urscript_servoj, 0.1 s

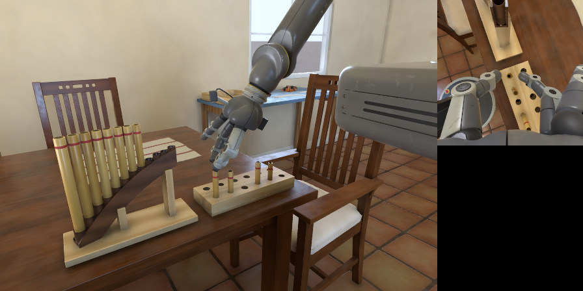R joints 26 52 43 128 -35 3 45, 473 236 149, 9 52 -85, 99 -17 0, 35, tips 0 -30 176, 30 124 157, 0 28 178, -30 124 157. Torso joints 866. Camera -145 426 402, 90 -28 -32, -31 -95 -3
servoj([0.4548, 0.9067, 0.7484, 2.2311, -0.6084, 0.0532, 0.7773])
rq_move(197)
set_thumb([0.000, -0.030, 0.176])
set_index([0.030, 0.124, 0.157])
set_middle([0.000, 0.028, 0.178])
set_ring([-0.030, 0.124, 0.157])
set_torso([0.866])

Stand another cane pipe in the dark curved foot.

servoj([0.4445, 0.9111, 0.7377, 2.2283, -0.6063, 0.0447, 0.7796])
rq_move(200)
set_thumb([0.000, -0.028, 0.176])
set_index([0.030, 0.124, 0.158])
set_middle([0.000, 0.026, 0.178])
